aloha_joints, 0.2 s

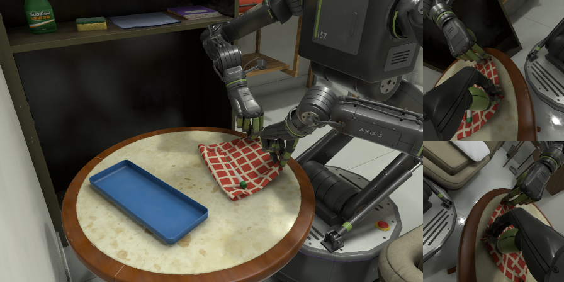R joints 49 43 -71 121 71 -60 -20, 327 -42 603, 0 1 -100, 2 100 1, 0, tips 16 44 122, 24 57 125, 6 56 125, -10 43 56, -22 41 51. L joints 44 52 -62 120 83 -63 -35, 337 110 606, -2 0 -100, 0 100 0, 0, tips 15 -41 125, 25 -53 126, 7 -54 126, -10 -43 56, -22 -42 51. Torso joints 176. Base. Camera 831 655 1087, -41 -76 -51, -88 48 -1
[0.767, 0.908, -1.080, 2.087, 1.446, -1.093, -0.607, 0.00, 0.015, -0.041, 0.125, 0.025, -0.053, 0.126, 0.007, -0.054, 0.126, -0.010, -0.043, 0.056, -0.022, -0.042, 0.051, 0.849, 0.747, -1.231, 2.112, 1.246, -1.047, -0.349, 0.00, 0.016, 0.044, 0.122, 0.024, 0.057, 0.125, 0.006, 0.056, 0.125, -0.010, 0.043, 0.056, -0.022, 0.041, 0.051, 0.176, 0.000, 0.000, 0.000]

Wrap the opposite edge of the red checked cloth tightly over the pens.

[0.745, 0.926, -1.086, 2.113, 1.416, -1.073, -0.607, 0.00, 0.016, -0.059, 0.119, 0.021, -0.041, 0.122, 0.006, -0.044, 0.121, -0.011, -0.042, 0.056, -0.021, -0.042, 0.051, 0.847, 0.756, -1.235, 2.117, 1.250, -1.050, -0.368, 0.00, 0.017, 0.051, 0.120, 0.023, 0.049, 0.123, 0.006, 0.050, 0.122, -0.010, 0.043, 0.056, -0.022, 0.041, 0.052, 0.176, 0.000, 0.000, 0.000]
